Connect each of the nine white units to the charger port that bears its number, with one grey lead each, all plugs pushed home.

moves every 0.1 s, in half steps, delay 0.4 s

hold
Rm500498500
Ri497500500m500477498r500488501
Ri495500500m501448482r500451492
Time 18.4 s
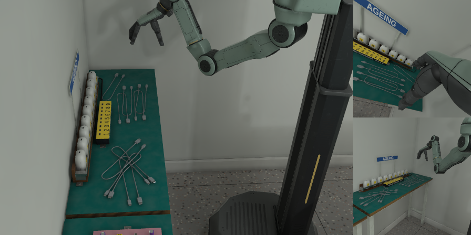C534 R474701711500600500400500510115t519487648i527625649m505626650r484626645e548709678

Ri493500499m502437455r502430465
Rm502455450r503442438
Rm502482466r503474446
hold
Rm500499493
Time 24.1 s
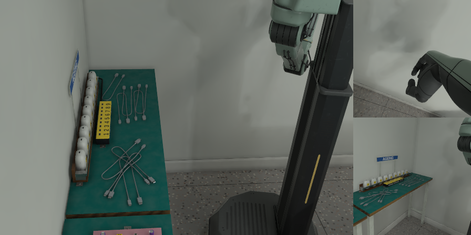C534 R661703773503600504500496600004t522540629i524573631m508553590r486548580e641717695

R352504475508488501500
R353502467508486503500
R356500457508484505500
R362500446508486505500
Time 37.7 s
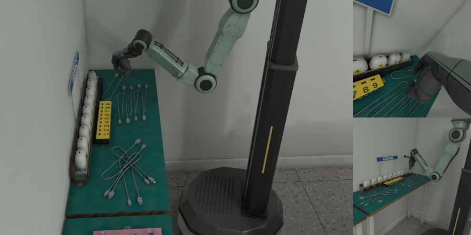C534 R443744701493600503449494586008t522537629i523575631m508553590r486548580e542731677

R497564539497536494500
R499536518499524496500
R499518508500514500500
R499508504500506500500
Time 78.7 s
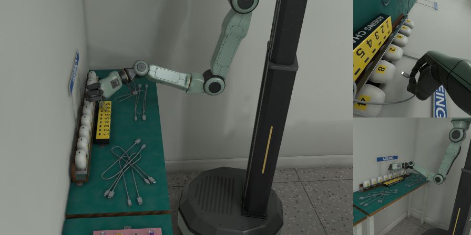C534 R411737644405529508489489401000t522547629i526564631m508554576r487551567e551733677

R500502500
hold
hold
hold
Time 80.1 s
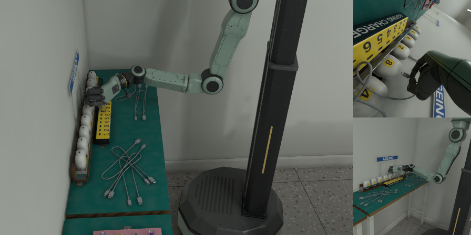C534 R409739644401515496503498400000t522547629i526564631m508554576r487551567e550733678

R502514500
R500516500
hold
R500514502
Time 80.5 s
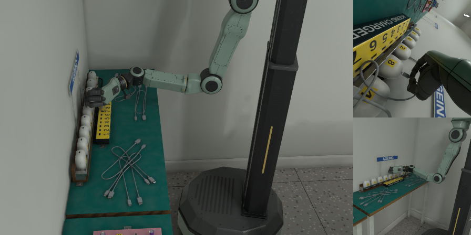C534 R409741644401513495505497400000t522547629i526564631m508554576r487551567e549733678

hold
R500514500
hold
hold
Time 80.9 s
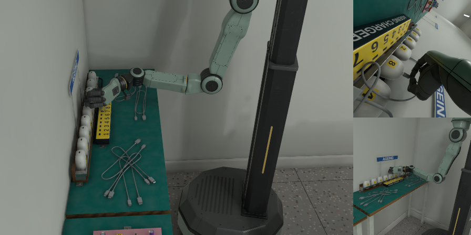C534 R409741644401513495505497400000t521547629i526564631m508554576r487551567e549733678

R500518500t503511494i501489494
R500522502t504517491i502484490r500500501
Rt504518489i503483488
R500520500502500498500t505519489i504482488
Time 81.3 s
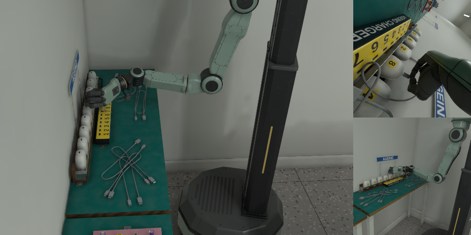C534 R409742644401513495505497400000t521547629i526564631m508554576r487551567e549733678

Rr500500499
hold
hold
R500522500
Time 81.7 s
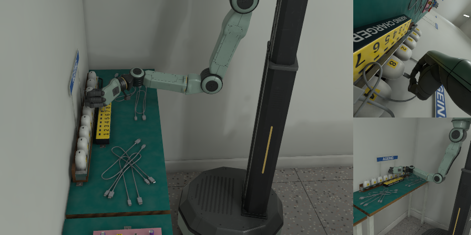C534 R409742644401513495505497400000t520548629i525564631m508554576r487551568e549733678

R502526500
R502528500
R500530500
R500532500
hold
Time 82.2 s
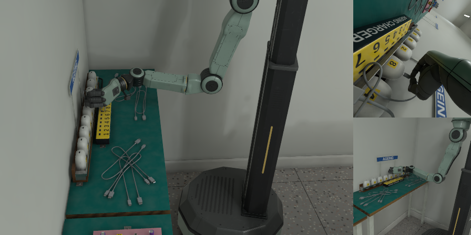C534 R409742644401513495505497400000t519548629i525565632m508554576r487551567e549733678

R500532500
hold
hold
R496536501
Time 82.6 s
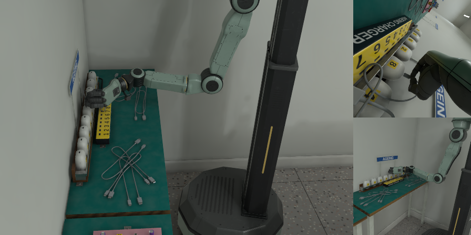C534 R410742644401513495505497400000t519548629i525565632m508554576r487551567e549733678

R494538501
R498538498
R503532495
R506532497
R504532501
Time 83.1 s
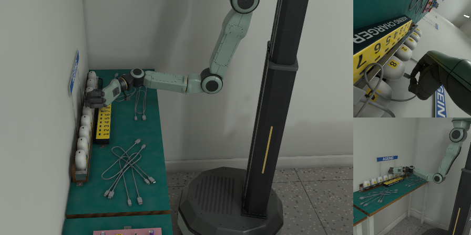C534 R409743644401513495505497400000t519548629i525565632m508554576r487551567e549733678

R502532502
R499532504
R498532500
hold
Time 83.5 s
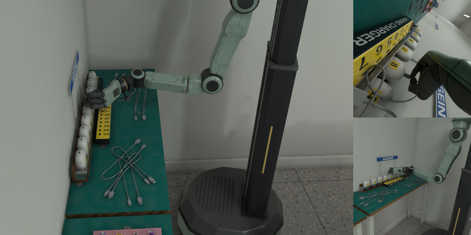C534 R410743644401512495505497400000t519549629i525565632m508554576r487551567e549733678

hold
hold
hold
R500520498
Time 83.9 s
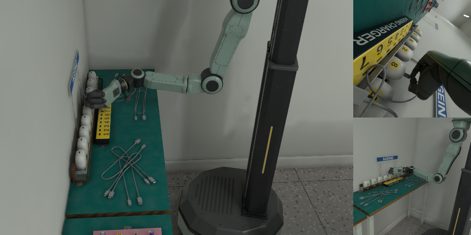C534 R410743644401513495505497400000t519549629i525565632m508554576r487551567e549733678

R500510498
R498504498t505513492i503487491m500500502r500499503
R498500498t504506497i502494496m500496505r500499506
R500498498t503497500i500503499m500499511r500497511
R500498498t503492500i499508499
R500500498t502489499i498511499m500501507r500499506
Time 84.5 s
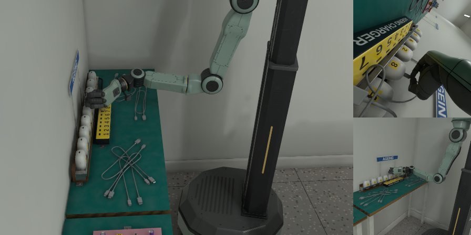C534 R410743644401514495505498400000t519548629i525564632m508554577r487551568e550733678

Rt501493500i499507500
Rt500498500i500502500
R500500502
Rt499501500
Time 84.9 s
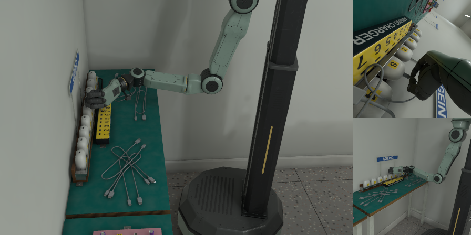C534 R410743644401514495505498400000t523543629i525570630m508552587r487548578e550733678

hold
R502500500
R510498501
R520494501
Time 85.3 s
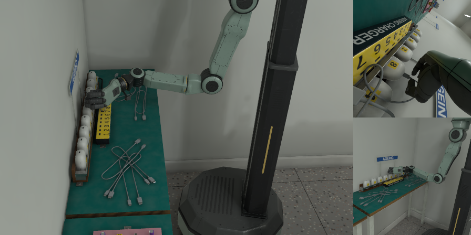C534 R410743644401514495505498400004t522539629i524574630m508552589r487548580e550733678

R531492502
R541492502
R545490502
R541490502
R524494501
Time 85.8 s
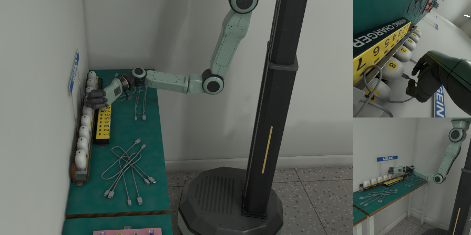C534 R413742644401514495505498400004t522539629i524574630m508552589r487548580e554734678

hold
R498502500
hold
B499500501
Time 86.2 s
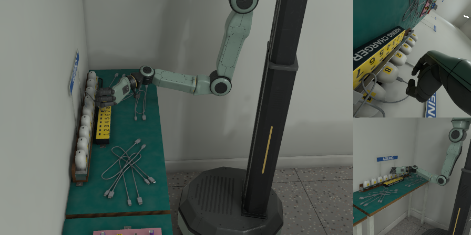C534 R422740645401514495505498400004t522539629i524574630m508552589r487548580e562735678

B492500501
B480500500
B472500500
B474500500
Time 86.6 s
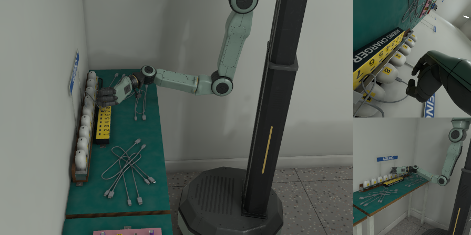C534 R422740645401514495505498400004t522539629i524574630m508552589r487548580e562735678

R504498499 B486500500
hold
hold
hold
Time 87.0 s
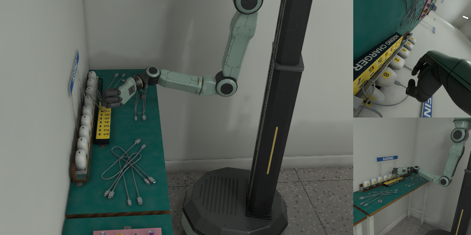C534 R431740643401514495505498400004t522539629i524574630m508552589r487548580e572735677

hold
hold
hold
hold
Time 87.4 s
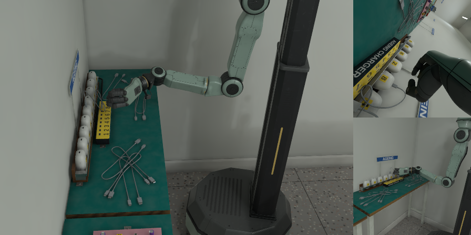C534 R432740643401514495505498400004t522539629i524574630m508552589r487548580e572735677

hold
hold
R506480499497500496500
R508466501497500492500
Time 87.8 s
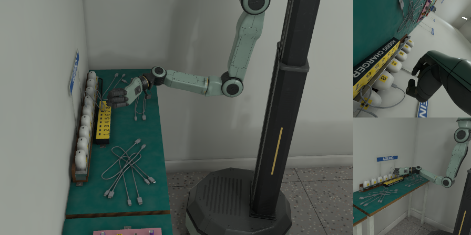C534 R433740643401514495505498400004t522539629i524574630m508552589r487548580e573735677

R509472507491502479500
R508484511485504466500
R503500520484510458500
R500516526482516454500
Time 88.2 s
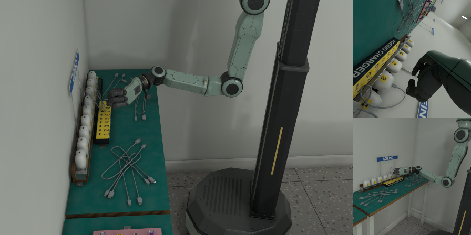C534 R434737643401516495505497400004t522539629i524574630m508552589r487548580e573735677

R498524531479522452500
R499528534481526452500
R499526534482528456500
R499526536480532458500
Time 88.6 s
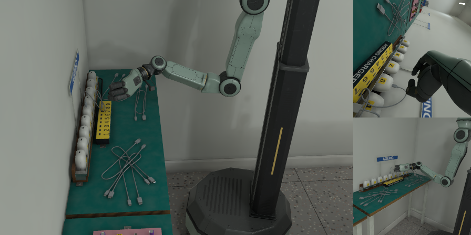C534 R435736646409541497497486401004t522540629i524574630m508552589r487548580e568735677

R501526538480534458500
R499524538480536460500
R499524538481538464500
R499522538481540466500
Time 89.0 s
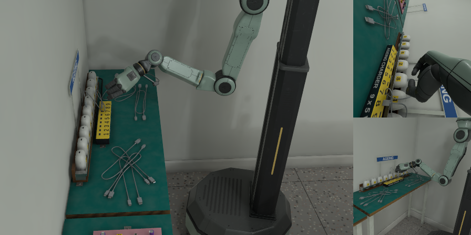C534 R436744654429570505471477407004t522540629i524574630m508552589r487548580e563734678

R501520538483542466500
R499518538483544468500
R499516538482546472500
R499514540482546474500
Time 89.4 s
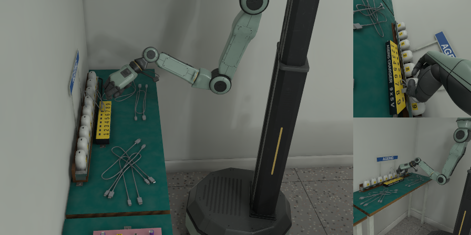C534 R437751664458590509435477427004t522540629i524574630m508552589r487548580e558732679

R497512541485546476500
R497512539485548478500
R499512538485550480500
R497510539487550480500
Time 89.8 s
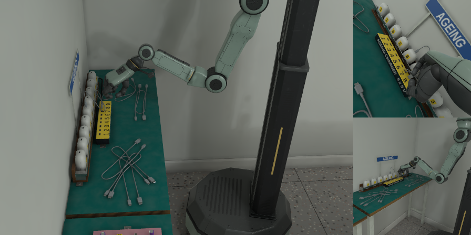C534 R438755672480598507413486453004t522540629i524574630m508552589r487548580e553731680

R498508541487550482500
R497506541488552486500
R497508541488554487500
R497506541490554489500
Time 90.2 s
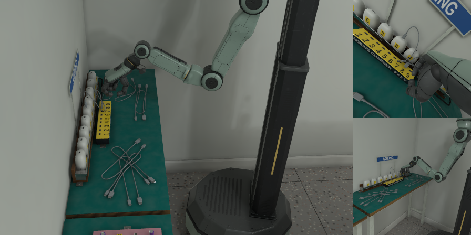C534 R438758681498600498401498490004t522540629i524574630m508552589r487548580e549729681

R498504543492554489500
R498506543493554491500
R498506543493554493500
R498504545493554495500
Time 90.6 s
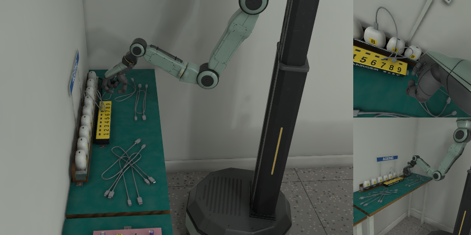C534 R438759691507599486407512535004t522540629i524574630m508552589r487548580e544728682

R498502545495554497500
R500502544497556496500
R502502546499556496500
R502502546500554498500
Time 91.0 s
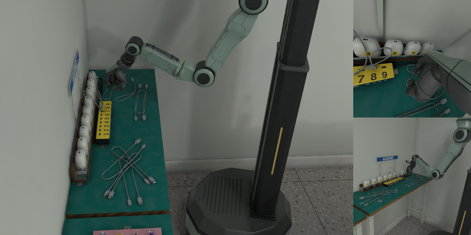C534 R437761700505597476430520569004t522540629i524574630m508552589r487548580e540725684

R502500546502554502500
R507500548502556502500
R508500547504556501500
R508500547506554501500
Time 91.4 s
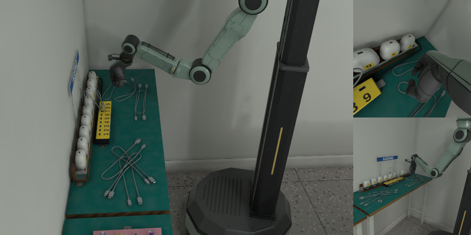C534 R437761710496596474466523591004t522540629i524574630m508552589r487548580e536723685

R510500547506554503500
R512498547509556505500
R516498544511556505500
R516498542513554504500
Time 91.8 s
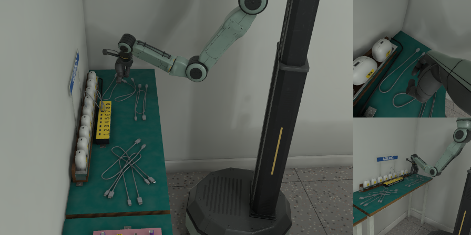C534 R439761721484597481507520598004t522540629i524574630m508552589r487548580e532721687

R518498542513554504500
R522500541515554504500
R526502539517552504500
R529506534517552504500
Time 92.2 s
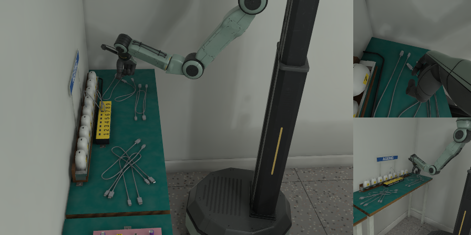C534 R441761731476597495543515589004t522540629i524574630m508552589r487548580e528718688

R534514528516552502500
R537522521516552498500
R534528510511538494500
R524526499505522493500
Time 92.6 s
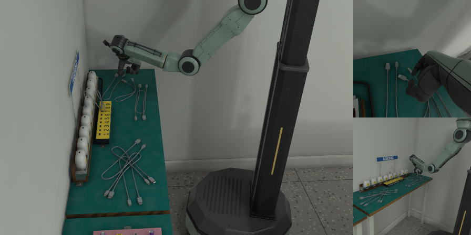C534 R447761742475595519578508562004t522540629i524574630m508552589r487548580e523714690

R514518496501512496500
R506508497
R504506497500502498500
hold
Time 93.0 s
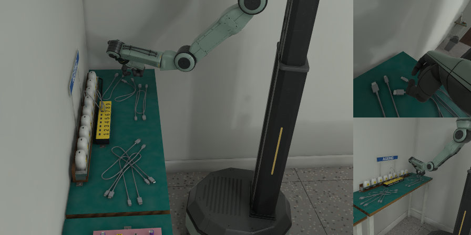C534 R454766745485593533592502539004t522540629i524574630m508552589r487548580e520711691

hold
hold
hold
R496510503498504500500
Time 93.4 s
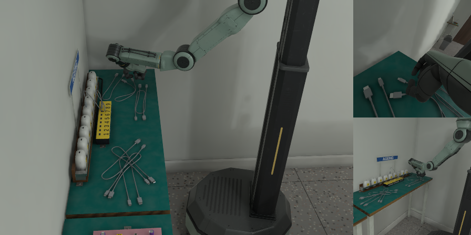C534 R456768745488593534594500535004t522540629i524574630m508552589r487548580e519710692

R495522505498506500500
R495528507
R497528506500502500500
R499522504
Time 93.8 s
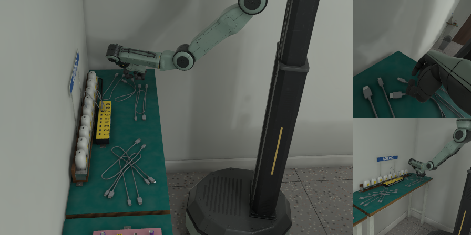C534 R455769745488593534594500533004t522540629i524574630m508552589r487548580e518710692

R499514504
R498508502
hold
hold
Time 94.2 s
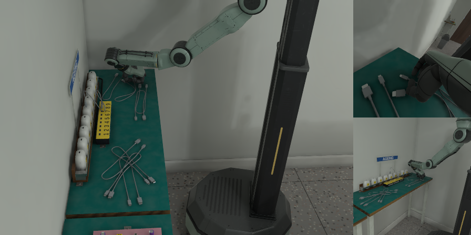C534 R455776746489593534595500531004t522540629i524574630m508552589r487548580e515707693

Rt500501500i500499500
Rt500504500i500496500
Ri500496500
Rt500504500i500495500
